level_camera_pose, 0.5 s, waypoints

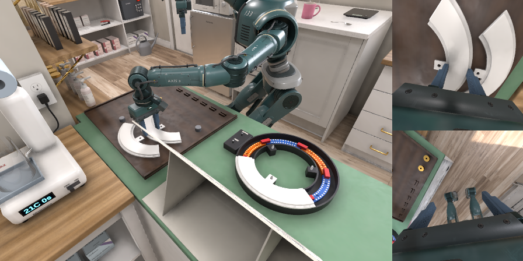R -79 325 1159, 0 100 0, -4 0 100, 110. L -197 530 637, -1 100 0, -74 0 -67, 44. Base. Camera 559, -3 65 76, 100 5 0
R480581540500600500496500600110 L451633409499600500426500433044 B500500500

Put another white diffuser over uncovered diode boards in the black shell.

L462620408500600499412500452034
